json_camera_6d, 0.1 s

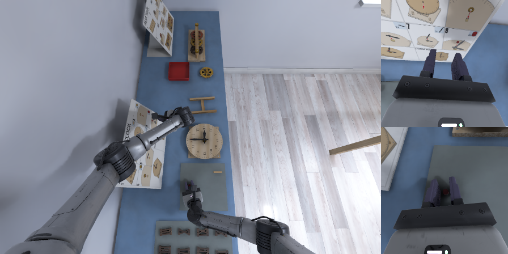R -6 317 899, -21 -54 81, 97 -24 9, 23. L -149 -15 834, -71 17 68, 12 -93 36, 36. Base. Head 0 69. Camera 984, 0 -36 -93
{"right": {"position": [-0.006, 0.317, 0.899], "rotation": [-0.150, -0.802, -0.578, 0.966, -0.244, 0.088], "gripper": 0.023}, "left": {"position": [-0.149, -0.015, 0.834], "rotation": [-0.689, -0.340, -0.641, 0.122, -0.925, 0.360], "gripper": 0.036}, "base": [0.000, 0.000, 0.000], "head": [0.001, 1.202]}

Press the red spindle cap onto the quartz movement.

{"right": {"position": [-0.005, 0.317, 0.899], "rotation": [-0.150, -0.803, -0.577, 0.966, -0.244, 0.088], "gripper": 0.000}, "left": {"position": [-0.149, -0.015, 0.834], "rotation": [-0.689, -0.340, -0.641, 0.122, -0.925, 0.360], "gripper": 0.036}, "base": [0.000, 0.000, 0.000], "head": [0.001, 1.201]}
